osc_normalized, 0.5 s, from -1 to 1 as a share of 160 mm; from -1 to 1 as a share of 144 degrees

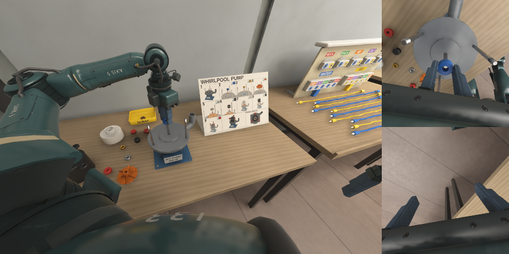R 383 -279 206, 0 0 -100, 0 100 0, 110. L 395 306 211, 0 0 -100, -26 -96 0, 28. Base. Head 29 41. Camera 103 40 506, 66 36 -66, 48 -88 0

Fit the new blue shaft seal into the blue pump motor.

[0.000, 0.000, 0.000, 0.000, 0.000, 0.000, -1.00, 0.001, 0.003, -0.284, 0.000, 0.000, 0.000, 0.71, 0.000, 0.000, 0.000, 0.000, 0.000]
